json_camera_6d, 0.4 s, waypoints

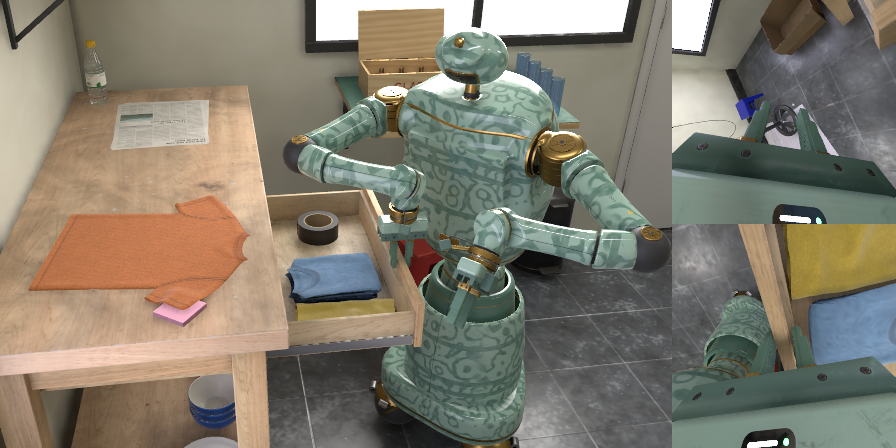R 155 90 1702, -1 87 49, -99 8 -15, 23. L 246 196 1443, -41 91 -7, 48 28 83, 37. Base. Camera 1737, 1 -87 -49
{"right": {"position": [0.155, 0.090, 1.702], "rotation": [0.166, 0.489, -0.856, -0.986, 0.075, -0.148], "gripper": 0.023}, "left": {"position": [0.246, 0.196, 1.443], "rotation": [-0.776, -0.311, 0.549, 0.478, 0.279, 0.833], "gripper": 0.037}, "base": [0.000, 0.000, 0.000]}

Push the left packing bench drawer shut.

{"right": {"position": [0.081, 0.095, 1.690], "rotation": [0.166, 0.488, -0.857, -0.986, 0.072, -0.150], "gripper": 0.023}, "left": {"position": [0.240, 0.129, 1.447], "rotation": [-0.834, -0.333, 0.441, 0.473, -0.016, 0.881], "gripper": 0.037}, "base": [0.000, 0.000, 0.000]}
